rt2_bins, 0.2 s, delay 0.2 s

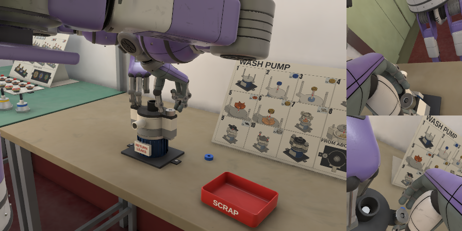R 469 -60 159, 0 0 -100, 94 -35 0, 37, tips 15 21 124, 23 73 125, 6 73 125, -10 40 66. L 468 64 159, 0 0 -100, 77 64 0, 37, tips 15 -21 124, 24 -73 125, 6 -73 125, -10 -40 66. Base. Camera -167 -525 416, 77 55 -33, 59 -81 3

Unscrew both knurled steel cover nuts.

0 128 128 128 128 128 128 155 128 128 128 128 128 128 128 128 128 128 128 128 128 128 124 128 128 128 155 128 128 128 128 128 128 128 128 128 128 128 128 128 128 128
